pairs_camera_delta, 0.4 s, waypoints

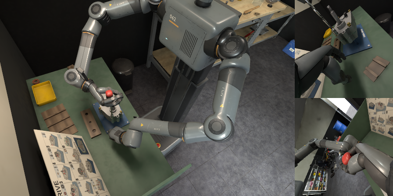R -127 -13 805, 97 -9 21, 13 96 -23, 0, tips 15 44 122, 24 51 125, 6 55 127, -14 62 122. L -153 220 962, -10 57 82, 78 55 -28, 58, tips 16 -9 124, 27 -84 125, 6 -84 125, -13 -40 67. Base. Camera 1807, 10 -57 -82

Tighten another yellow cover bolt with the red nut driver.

R: position x=+1 y=-1 z=+2 rotation rx=+2.0 ry=+1.4 rz=+0.5 thumb thumb_x=+3 thumb_y=+10 thumb_z=-3 index index_x=-1 index_y=-9 index_z=-3 middle middle_x=+0 middle_y=-8 middle_z=-4 ring ring_x=+0 ring_y=-1 ring_z=-1 | L: position x=+0 y=+0 z=+0 grip=+1 thumb thumb_x=+0 thumb_y=+0 thumb_z=+0 index index_x=+1 index_y=+0 index_z=+0 middle middle_x=+0 middle_y=+0 middle_z=+0 ring ring_x=+0 ring_y=+0 ring_z=+0 | base forward=+0 left=+0 turn_left=+0.0
